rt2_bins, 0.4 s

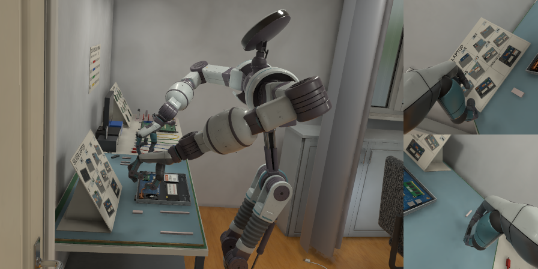R 554 -233 77, 1 -1 -100, 96 29 1, 17, tips 21 33 154, 22 85 154, 9 55 79. L 559 455 168, 37 17 -91, -89 33 -30, 16, tips 24 -32 133, 26 -84 135, 9 -54 93. Base. Camera 535 1868 751, -13 -96 -25, -99 10 11

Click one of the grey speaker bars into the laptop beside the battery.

0 114 186 132 128 129 164 251 128 128 128 128 128 128 128 128 128 128 128 128 128 128 128 218 128 128 128 128 128 128 128 128 128 128 128 128
